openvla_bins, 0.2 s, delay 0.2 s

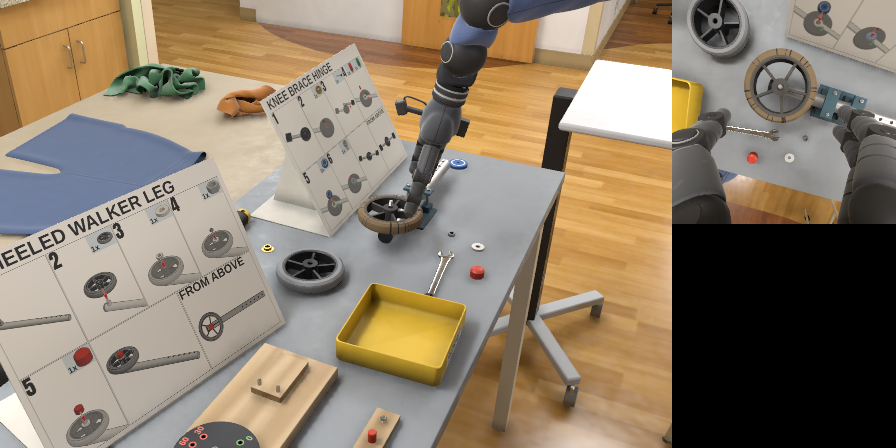R 153 -73 1351, -23 81 53, 22 -49 84, 141, tips 0 -83 177, 15 81 178, -15 81 178. Base. Camera 1585, 1 -86 -51

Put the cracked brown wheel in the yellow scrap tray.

122 144 138 128 126 129 237 128 129 128 128 128 128 128 128 128 128 128 128
